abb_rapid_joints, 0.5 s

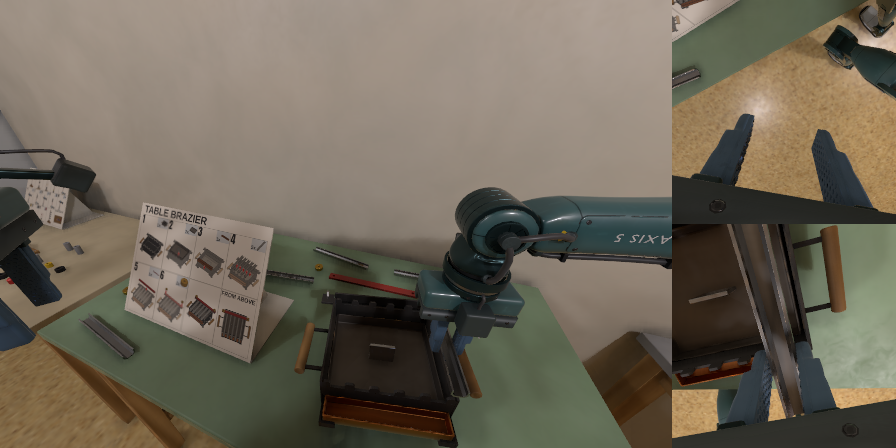R joints 116 54 -103 132 -74 86 -94, 324 -184 186, 1 0 -100, -18 -98 0, 22. L joints 133 74 -97 123 -60 113 -9, 301 311 311, 0 1 -100, -90 -45 0, 50. Torso joints 352. Base. Camera 120 -5 507, 88 -5 -48, -5 -100 0
T_ROB_R: MoveAbsJ [115.7,54.1,-102.9,132.0,-73.9,86.3,-93.8], vmax, fine, tool0;
T_ROB_R: g_MoveTo 21.7;
T_ROB_L: MoveAbsJ [133.4,74.1,-96.5,123.0,-59.6,112.7,-9.2], vmax, fine, tool0;
T_ROB_L: g_MoveTo 50.5;
Set_torso [351.5];
Set_base [0.0,0.0,0.0];

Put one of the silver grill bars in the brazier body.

T_ROB_R: MoveAbsJ [112.3,53.7,-104.7,132.3,-77.8,84.1,-93.2], vmax, fine, tool0;
T_ROB_R: g_MoveTo 0.2;
Set_base [0.1,0.1,0.0];
